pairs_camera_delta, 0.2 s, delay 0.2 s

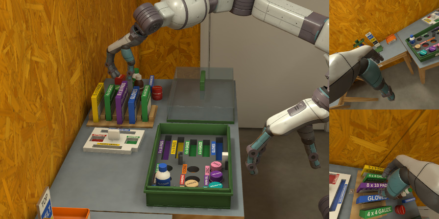R -159 -130 1946, 3 90 43, -85 -20 48, 42, tips 21 27 153, 30 89 154, 6 89 155. L 271 123 1194, 2 90 44, 100 -4 3, 119, tips 21 14 152, 30 -130 154, 6 -130 154. Base. Camera 913, -2 -90 -44

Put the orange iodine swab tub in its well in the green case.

R: position x=-39 y=-27 z=+90 rotation rx=+0.2 ry=+2.1 rz=+1.8 grip=-1 thumb thumb_x=+0 thumb_y=+0 thumb_z=+0 index index_x=+0 index_y=+0 index_z=+0 middle middle_x=+0 middle_y=+0 middle_z=+0 | L: position x=+0 y=+0 z=+0 rotation rx=+0.0 ry=+0.1 rz=+0.0 | base forward=+0 left=+0 turn_left=+0.0
